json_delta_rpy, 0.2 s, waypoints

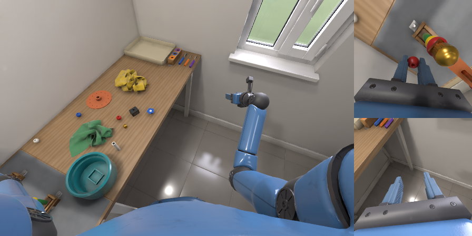R 636 -376 115, 76 5 -64, 6 -100 -1, 50. L 350 767 89, 0 0 -100, -100 3 0, 26. Base. Camera 101 -7 731, 56 -6 -83, -11 -99 0

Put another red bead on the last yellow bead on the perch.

{"right": {"position": {"x": 0.1, "y": -0.1, "z": -0.1}}, "left": {"position": {"x": 19.4, "y": -14.2, "z": 19.6}, "rotation": {"roll": 0.8, "pitch": -2.1, "yaw": -1.0}, "grip": 0.00}, "base": {"forward": 0.0, "left": 0.2, "turn_left": 0.0}}
